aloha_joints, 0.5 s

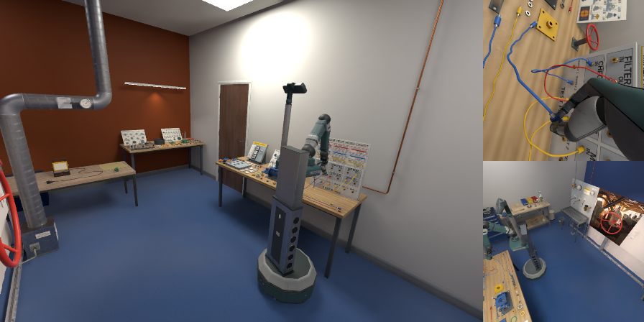R joints -18 34 130 -13 -56, 481 116 1045, 23 -45 -86, 44 84 -32, 3, tips 16 34 124, 17 59 125, 7 45 63. Torso joints 855. Base. Camera -1212 -1176 1711, 46 84 -28, 88 -47 5
[-0.313, 0.596, 2.272, -0.221, -0.981, 0.03, 0.016, 0.034, 0.124, 0.017, 0.059, 0.125, 0.007, 0.045, 0.063, 0.855, 0.000, 0.000, 0.000]

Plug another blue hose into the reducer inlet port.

[-0.377, 0.681, 1.854, 0.288, -1.416, 0.00, 0.018, 0.053, 0.117, 0.019, 0.039, 0.118, 0.007, 0.045, 0.063, 0.855, 0.000, 0.000, 0.000]
